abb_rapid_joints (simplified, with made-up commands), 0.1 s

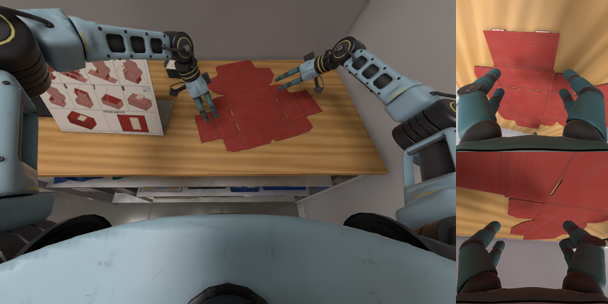R joints 75 44 -77 58 -76 52 61, 688 -263 919, 47 45 -76, -58 80 11, 96, tips 19 -56 131, 19 56 131, -19 56 131, -19 -56 131. L joints 110 21 -128 77 -48 58 55, 538 73 914, -5 -26 -96, 95 29 -13, 96, tips 19 56 131, 19 -56 131, -19 -56 131, -19 56 131. Torso joints 677. Base. Head 0 63. Camera 118 -2 1357, 46 0 -89, -1 -100 0
T_ROB_R: MoveAbsJ [75.0,43.7,-77.4,58.2,-76.2,52.3,61.1], v10, fine, tool0;
T_ROB_R: g_MoveTo 95.7;
T_ROB_R: Set_thumb [18.6,-56.2,130.9];
T_ROB_R: Set_index [18.6,55.7,131.3];
T_ROB_R: Set_middle [-18.6,55.7,131.3];
T_ROB_R: Set_ring [-18.6,-55.8,131.3];
T_ROB_L: MoveAbsJ [109.8,20.6,-128.2,76.9,-47.6,58.1,54.8], v10, fine, tool0;
T_ROB_L: g_MoveTo 95.8;
T_ROB_L: Set_thumb [18.6,56.0,131.1];
T_ROB_L: Set_index [18.6,-56.0,131.0];
T_ROB_L: Set_middle [-18.6,-56.0,131.0];
T_ROB_L: Set_ring [-18.6,56.0,130.9];
Set_torso [677.4];
Set_base [0.0,0.0,0.0];
Set_head [-0.4,62.7];

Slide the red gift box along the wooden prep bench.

T_ROB_R: MoveAbsJ [72.2,41.5,-77.9,56.1,-77.5,46.0,64.2], v150, fine, tool0;
T_ROB_R: g_MoveTo 96.0;
T_ROB_R: Set_thumb [18.6,-55.6,130.7];
T_ROB_R: Set_index [18.6,56.0,131.2];
T_ROB_R: Set_middle [-18.6,56.0,131.2];
T_ROB_R: Set_ring [-18.6,-56.0,131.2];
T_ROB_L: MoveAbsJ [106.5,19.6,-128.9,74.9,-48.7,55.7,53.8], v150, fine, tool0;
T_ROB_L: g_MoveTo 96.3;
T_ROB_L: Set_thumb [18.6,56.2,131.1];
T_ROB_L: Set_index [18.6,-57.0,131.0];
T_ROB_L: Set_middle [-18.6,-57.0,131.0];
T_ROB_L: Set_ring [-18.6,55.9,130.3];
Set_head [-0.3,62.6];
